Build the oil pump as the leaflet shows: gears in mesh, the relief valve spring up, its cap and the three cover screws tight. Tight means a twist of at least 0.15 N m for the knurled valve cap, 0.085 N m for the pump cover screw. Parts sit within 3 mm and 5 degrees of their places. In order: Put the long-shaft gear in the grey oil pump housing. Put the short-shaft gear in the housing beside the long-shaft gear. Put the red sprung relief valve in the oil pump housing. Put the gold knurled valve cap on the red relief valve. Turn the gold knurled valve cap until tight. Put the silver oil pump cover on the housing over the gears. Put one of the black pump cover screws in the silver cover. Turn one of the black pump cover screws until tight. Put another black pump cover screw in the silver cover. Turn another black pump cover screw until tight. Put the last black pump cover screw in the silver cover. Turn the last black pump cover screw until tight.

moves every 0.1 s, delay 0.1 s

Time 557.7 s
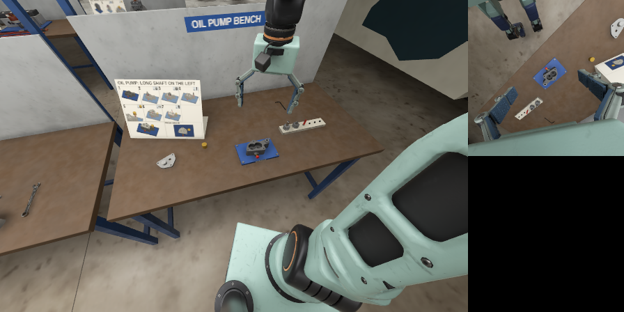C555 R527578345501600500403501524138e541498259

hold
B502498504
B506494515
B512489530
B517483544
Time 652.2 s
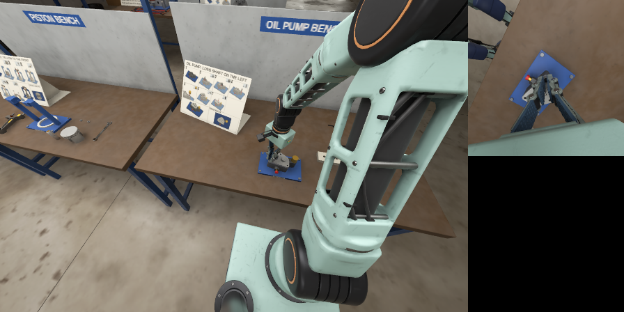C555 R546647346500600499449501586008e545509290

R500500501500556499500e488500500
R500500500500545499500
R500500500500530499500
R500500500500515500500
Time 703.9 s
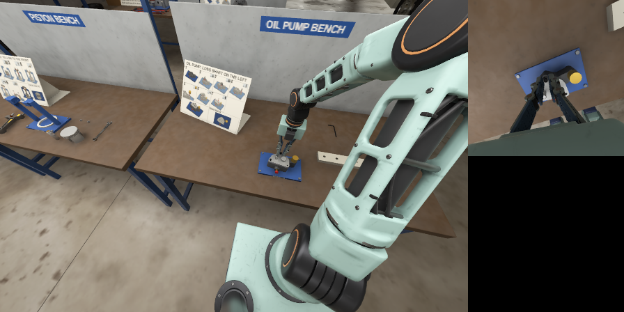C555 R560646354501600500594499465011e563515293

R500501500
hold
hold
R500501500500502500500
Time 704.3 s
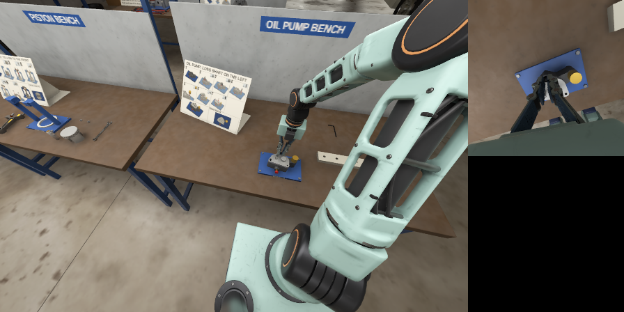C555 R560646355501600500594499466008e563515293

R500501500500511500500
R500501500500523500500
R500501500500539500500
R500501500500552500500
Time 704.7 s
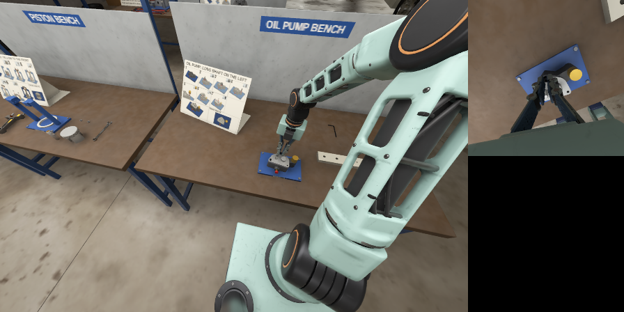C555 R560646355501600500587499450008e562514293

R500501500500557500500
R500501500500558500500
R500501500500557499500
R500501500500558499500
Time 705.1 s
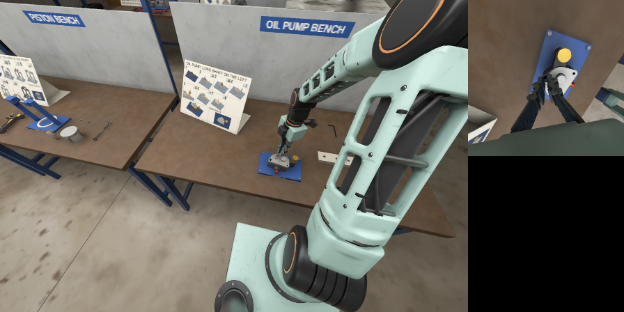C555 R560646355500600500522500402008e556513294

R500501500500558499500
R500501500500558500500
R500501500500558500500
R500501500500557499500e480501504
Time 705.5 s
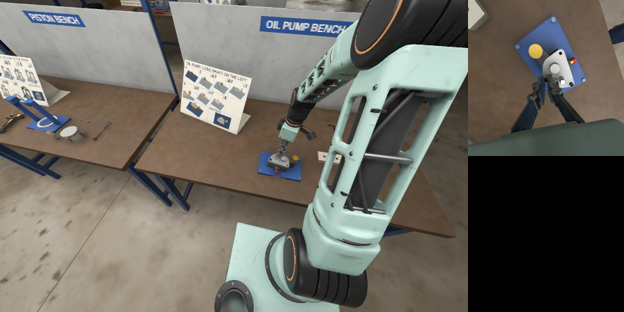C555 R560646354500600500438500421008e549513295

R500501500500558499500
R500501500500558500500
R500501500500558500500
R500501500500558499500
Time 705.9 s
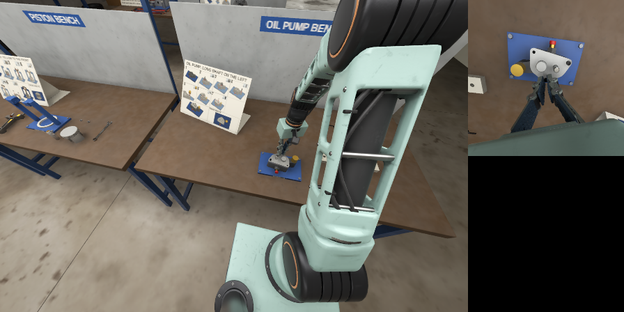C555 R560646354500600500400500496008e541513296

R500501500500557499500
R500501500500558500500
R500501500500558500500e479505504
R500501500500558499500
